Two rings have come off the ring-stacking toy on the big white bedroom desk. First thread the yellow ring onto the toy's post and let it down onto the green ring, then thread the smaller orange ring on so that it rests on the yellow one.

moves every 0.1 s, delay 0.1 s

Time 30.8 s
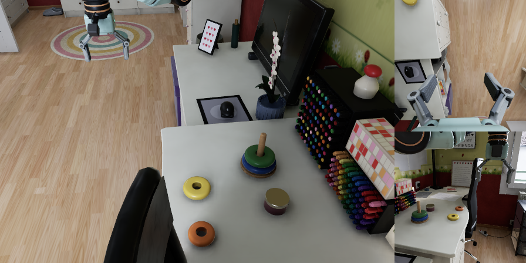C539 R434599452500600500401500487096e481565508

hold
R507500494499500500500
R519499485496500500500
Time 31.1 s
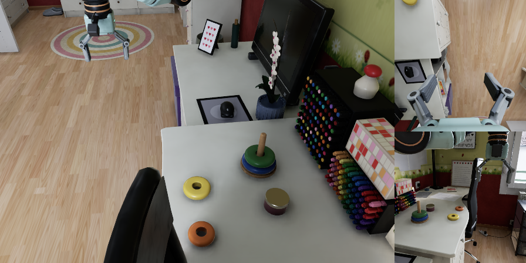C539 R435599451500600499401500487096e481565508

R531498475494500499500
R539498470492500499500
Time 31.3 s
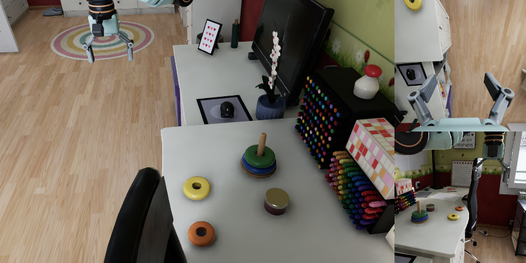C539 R442599446500600495401500487096e484565508

R542498466491500499500
R545499465491500498500
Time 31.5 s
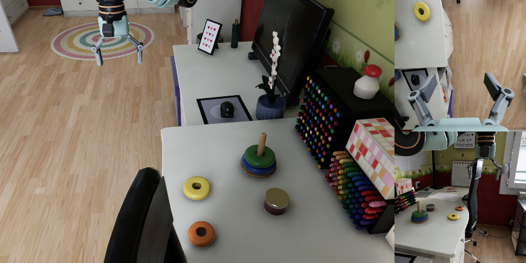C539 R450598439501599489401499487096e488566507

R543498464490500498500
R544498465490500498500
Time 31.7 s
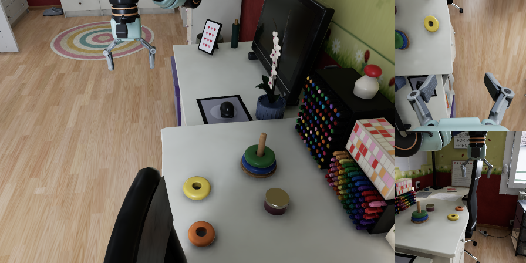C539 R459598432502599483401499487096e491566506

R544498465490500498500
R545498464490500498500
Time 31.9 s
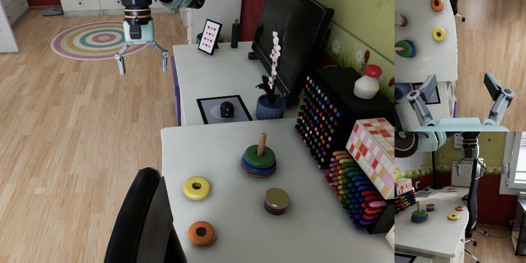C539 R469598425503597477401500487096e494567506

R544498464491499499500
R544498465491499499500
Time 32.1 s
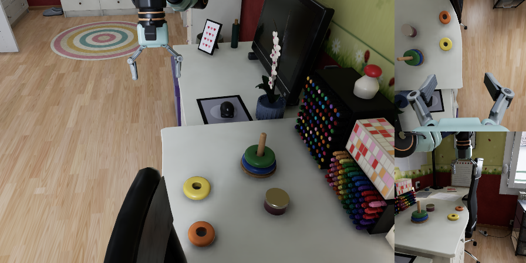C539 R478597418503596471401500487096e496566504

R543497465490500498500
R542497467490500498500
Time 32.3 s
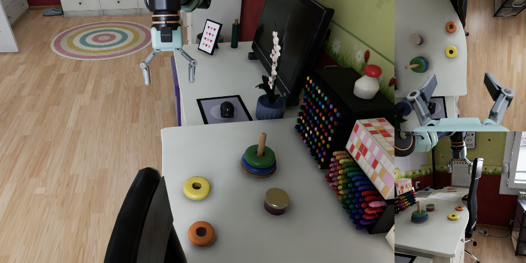C539 R487597410504593465401500487096e499566502

R534497473492500499500
R525498480494500499500
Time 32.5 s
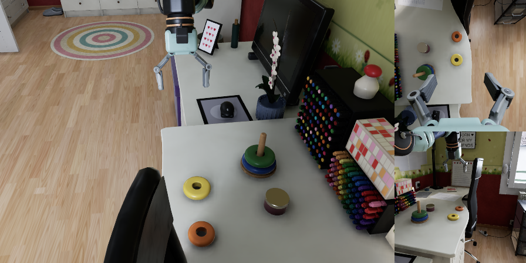C539 R495596404505591460401500487096e502565500

R513499488
R505500495
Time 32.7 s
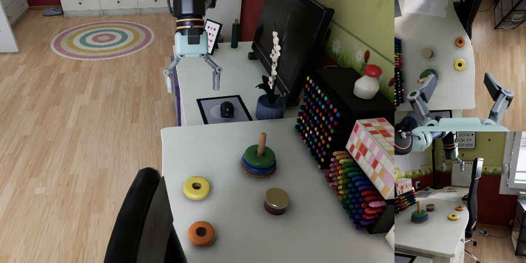C539 R498596402505590458401500487096e503565499

hold
hold
